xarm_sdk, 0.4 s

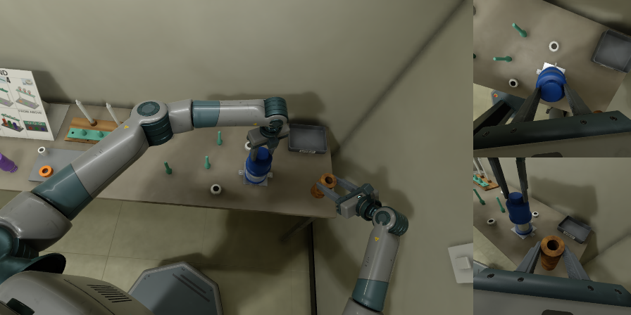R 750 -268 186, 39 66 -65, 86 -51 0, 54. L 714 -17 192, 0 0 -100, 83 -56 0, 61. Base. Camera 256 -139 1076, 40 19 -90, 54 -84 6
right.set_servo_cartesian([749.7, -268.0, 186.2, 179.8, -49.7, 59.5])
right.set_gripper_position(360)
left.set_servo_cartesian([714.2, -17.5, 191.9, 179.9, 0.1, 55.8])
left.set_gripper_position(408)
base.move(0.0, 0.0, 0.0)

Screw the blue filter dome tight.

right.set_servo_cartesian([749.6, -268.0, 186.4, 179.8, -49.7, 59.5])
right.set_gripper_position(294)
left.set_servo_cartesian([714.5, -17.2, 191.9, 179.9, 0.0, 57.5])
base.move(0.1, 0.0, 0.0)
